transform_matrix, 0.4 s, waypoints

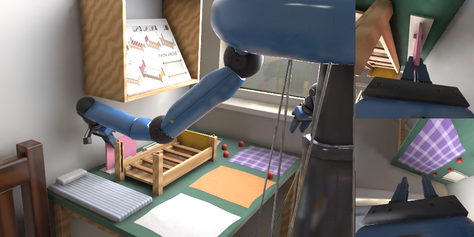R 470 -128 914, 54 10 -84, -17 98 0, 36. L 447 642 853, 44 -36 -82, 63 78 0, 12. Base. Camera -969 462 1399, 95 -6 -29, -5 -100 2
right matrix: -0.824 -0.174 0.539 0.470 -0.145 0.985 0.095 -0.128 -0.548 0.001 -0.837 0.914; gripper: 0.036
left matrix: -0.638 0.631 0.442 0.447 0.518 0.776 -0.360 0.642 -0.570 -0.001 -0.822 0.853; gripper: 0.012
base: 0.000 0.000 0.000

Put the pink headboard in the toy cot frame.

right matrix: -0.824 -0.173 0.540 0.470 -0.145 0.985 0.096 -0.129 -0.548 0.001 -0.836 0.914
left matrix: -0.637 0.632 0.441 0.428 0.519 0.775 -0.360 0.658 -0.570 -0.001 -0.822 0.878; gripper: 0.000
